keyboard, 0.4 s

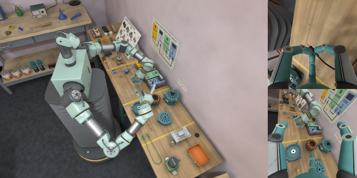R 86 918 708, 9 34 94, 98 11 -13, 142, tips 0 -82 147, 71 41 147, -71 41 147. L -4 1157 1004, -54 84 -10, 26 27 93, 8, tips 0 14 132, 7 -4 129, -12 -7 132. Base. Camera 1220, 0 78 62, 100 0 0

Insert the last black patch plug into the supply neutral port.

L> r5 x8 thumb 0 -3 -2 index -3 1 -1 middle 4 3 -4
